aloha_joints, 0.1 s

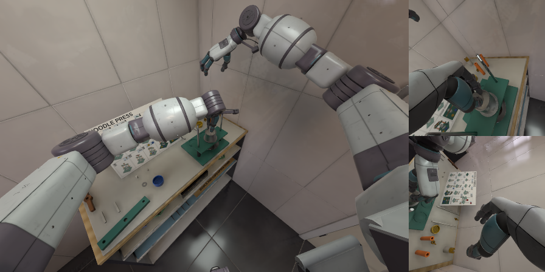R joints 93 47 -67 75 106 -68 -79, 848 -270 1260, 50 2 -87, -5 100 0, 78, tips 21 9 154, 33 107 155, 9 107 155. L joints 78 10 -80 96 34 -87 70, 662 -205 1024, 0 3 -100, -98 18 0, 7, tips 22 -42 153, 33 -68 154, 9 -71 154. Torso joints 558. Base. Head -15 46. Camera 121 -21 1539, 67 -18 -72, -26 -97 0
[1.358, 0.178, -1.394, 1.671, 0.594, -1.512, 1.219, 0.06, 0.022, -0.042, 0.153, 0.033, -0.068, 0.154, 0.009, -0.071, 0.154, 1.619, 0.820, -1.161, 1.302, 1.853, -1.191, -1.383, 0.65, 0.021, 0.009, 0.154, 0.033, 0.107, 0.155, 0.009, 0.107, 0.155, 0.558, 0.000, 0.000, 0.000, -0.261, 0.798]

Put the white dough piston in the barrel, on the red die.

[1.342, 0.180, -1.402, 1.666, 0.576, -1.498, 1.222, 0.00, 0.021, -0.054, 0.150, 0.032, -0.063, 0.152, 0.009, -0.064, 0.151, 1.619, 0.820, -1.161, 1.302, 1.853, -1.191, -1.383, 0.66, 0.021, 0.009, 0.154, 0.033, 0.107, 0.155, 0.009, 0.107, 0.155, 0.558, 0.000, 0.000, 0.000, -0.260, 0.798]
